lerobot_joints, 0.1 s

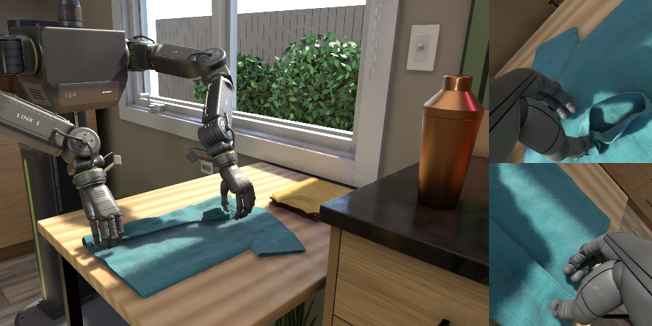R joints 88 49 -120 107 44 -54 89, 510 -220 30, -13 2 -99, 98 -14 -14, 30, tips 12 18 104, 18 61 105, 3 60 105, -11 61 103, -23 63 91. L joints 88 14 -122 70 65 -40 69, 625 54 29, -9 1 -100, -99 14 9, 30, tips 13 -18 104, 17 -61 105, 3 -61 105, -11 -61 102, -23 -63 91. Torso joints 703. Base. Camera 1187 -638 421, -58 76 -28, 79 61 2
{"right_j1.pos": 87.5, "right_j2.pos": 49.5, "right_j3.pos": -120.0, "right_j4.pos": 106.9, "right_j5.pos": 43.6, "right_j6.pos": -54.2, "right_j7.pos": 88.6, "right_grip.pos": 38, "right_thumb_x.pos": 12.5, "right_thumb_y.pos": 17.8, "right_thumb_z.pos": 104.2, "right_index_x.pos": 17.8, "right_index_y.pos": 61.1, "right_index_z.pos": 104.9, "right_middle_x.pos": 3.5, "right_middle_y.pos": 60.3, "right_middle_z.pos": 105.0, "right_ring_x.pos": -10.6, "right_ring_y.pos": 61.5, "right_ring_z.pos": 102.5, "right_little_x.pos": -23.0, "right_little_y.pos": 62.9, "right_little_z.pos": 91.5, "left_j1.pos": 87.5, "left_j2.pos": 14.4, "left_j3.pos": -122.5, "left_j4.pos": 70.0, "left_j5.pos": 64.7, "left_j6.pos": -40.1, "left_j7.pos": 69.0, "left_grip.pos": 38, "left_thumb_x.pos": 12.6, "left_thumb_y.pos": -17.8, "left_thumb_z.pos": 104.3, "left_index_x.pos": 17.2, "left_index_y.pos": -60.7, "left_index_z.pos": 105.3, "left_middle_x.pos": 3.2, "left_middle_y.pos": -60.7, "left_middle_z.pos": 105.1, "left_ring_x.pos": -10.6, "left_ring_y.pos": -61.0, "left_ring_z.pos": 102.3, "left_little_x.pos": -23.2, "left_little_y.pos": -62.9, "left_little_z.pos": 91.4, "t1.pos": 703.0, "forward.pos": 0.0, "left.pos": 0.0, "turn_left.pos": 0.0}

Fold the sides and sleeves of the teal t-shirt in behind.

{"right_j1.pos": 87.6, "right_j2.pos": 49.5, "right_j3.pos": -120.0, "right_j4.pos": 106.9, "right_j5.pos": 43.8, "right_j6.pos": -54.2, "right_j7.pos": 88.5, "right_grip.pos": 38, "right_thumb_x.pos": 12.6, "right_thumb_y.pos": 17.1, "right_thumb_z.pos": 104.2, "right_index_x.pos": 17.6, "right_index_y.pos": 61.8, "right_index_z.pos": 104.9, "right_middle_x.pos": 3.5, "right_middle_y.pos": 60.2, "right_middle_z.pos": 105.0, "right_ring_x.pos": -10.6, "right_ring_y.pos": 60.9, "right_ring_z.pos": 102.5, "right_little_x.pos": -22.8, "right_little_y.pos": 63.1, "right_little_z.pos": 91.3, "left_j1.pos": 87.4, "left_j2.pos": 14.2, "left_j3.pos": -122.4, "left_j4.pos": 69.5, "left_j5.pos": 65.1, "left_j6.pos": -40.1, "left_j7.pos": 68.5, "left_grip.pos": 37, "left_thumb_x.pos": 12.2, "left_thumb_y.pos": -17.6, "left_thumb_z.pos": 104.6, "left_index_x.pos": 17.1, "left_index_y.pos": -60.8, "left_index_z.pos": 105.2, "left_middle_x.pos": 3.1, "left_middle_y.pos": -61.2, "left_middle_z.pos": 105.0, "left_ring_x.pos": -10.6, "left_ring_y.pos": -61.1, "left_ring_z.pos": 102.3, "left_little_x.pos": -23.1, "left_little_y.pos": -63.0, "left_little_z.pos": 91.4, "t1.pos": 703.0, "forward.pos": 0.0, "left.pos": 0.0, "turn_left.pos": 0.0}
